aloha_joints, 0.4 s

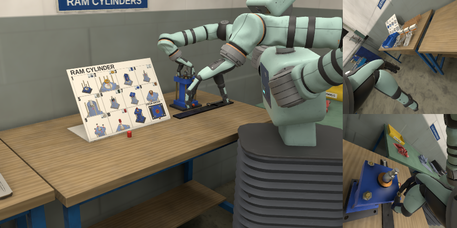R joints 101 84 -97 88 -122 148 -41, 420 -423 156, 0 0 -100, -100 -7 0, 4, tips 15 26 91, 15 51 92, 6 36 62. L joints 74 147 -50 132 129 -69 57, 328 436 308, 0 0 -100, -94 -35 0, 81, tips 13 10 103, 18 -89 104, 3 -90 105. Torso joints 202. Base. Camera 346 1295 576, 8 -94 -33, -100 -9 1
[1.287, 2.568, -0.869, 2.296, 2.252, -1.210, 0.997, 1.00, 0.013, 0.010, 0.103, 0.018, -0.089, 0.104, 0.003, -0.090, 0.105, 1.764, 1.473, -1.695, 1.542, -2.135, 2.586, -0.723, 0.05, 0.015, 0.026, 0.091, 0.015, 0.051, 0.092, 0.006, 0.036, 0.062, 0.202, 0.000, 0.000, 0.000]

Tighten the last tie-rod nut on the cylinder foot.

[1.286, 2.568, -0.867, 2.297, 2.252, -1.211, 0.998, 1.00, 0.013, 0.010, 0.103, 0.018, -0.089, 0.104, 0.003, -0.090, 0.105, 1.481, 1.543, -1.366, 1.430, -1.786, 2.407, -0.029, 0.00, 0.016, 0.040, 0.083, 0.018, 0.036, 0.083, 0.006, 0.036, 0.058, 0.202, 0.000, 0.000, 0.000]
